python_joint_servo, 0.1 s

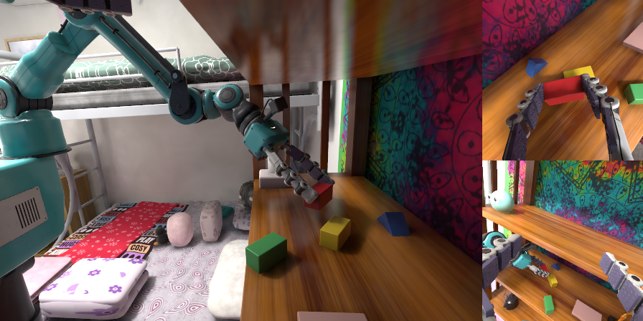R joints 19 4 140 84 45 92, 584 -182 1508, 90 43 -7, 43 -90 4, 116. L joints -9 58 136 32 45 -41, 814 -43 1217, 63 -48 -61, -60 -80 0, 59. Torso joints 478. Camera 723 -455 1376, -10 96 -25, 99 9 -6
right.servo_j([0.339, 0.078, 2.436, 1.473, 0.785, 1.598])
right.gripper.move(0.116)
left.servo_j([-0.157, 1.016, 2.377, 0.554, 0.792, -0.721])
left.gripper.move(0.059)
torso.move(0.478)

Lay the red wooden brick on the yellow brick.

left.servo_j([-0.198, 1.026, 2.378, 0.522, 0.773, -0.676])
left.gripper.move(0.047)
